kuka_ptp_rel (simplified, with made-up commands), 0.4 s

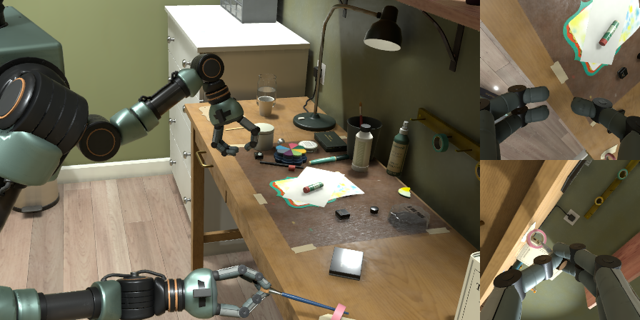R joints -38 -1 114 -120 -25 82, 411 -324 60, 92 -38 -2, 26 59 77, 0, tips 0 -5 145, 12 0 144, -12 7 146. L joints 36 -10 84 9 -102 138, 634 96 123, 28 -32 -91, 58 -69 42, 22, tips 0 20 129, 12 -19 131, -12 -19 130. Torso joints 642. Camera -107 -1015 741, 50 75 -43, 84 -54 4

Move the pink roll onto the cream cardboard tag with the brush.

R: PTP_REL {A1 1.32, A2 2.66, A3 -0.18, A4 7.97, A5 0.30, A6 -5.19}
R: GRIP(0.5)
L: GRIP(21.8)
